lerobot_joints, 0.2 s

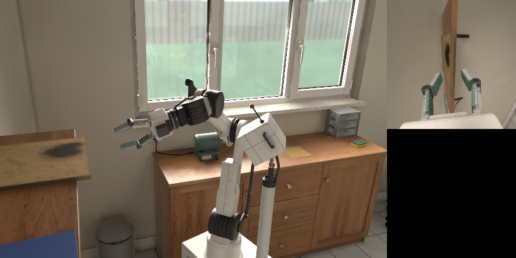R joints -30 -11 57 -69 48 -24, 572 109 1395, 93 -27 -26, -30 -9 -95, 50. Torso joints 24. Base. Camera 978 1045 1808, -55 -76 -36, -81 58 1
{"j1.pos": -29.6, "j2.pos": -11.4, "j3.pos": 57.2, "j4.pos": -69.3, "j5.pos": 47.9, "j6.pos": -24.1, "grip.pos": 40, "t1.pos": 23.8, "forward.pos": 0.0, "left.pos": 0.0, "turn_left.pos": 0.0}

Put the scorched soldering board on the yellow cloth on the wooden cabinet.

{"j1.pos": -30.4, "j2.pos": -11.6, "j3.pos": 58.3, "j4.pos": -73.1, "j5.pos": 44.7, "j6.pos": -14.1, "grip.pos": 40, "t1.pos": 23.8, "forward.pos": -0.3, "left.pos": 0.1, "turn_left.pos": 0.0}
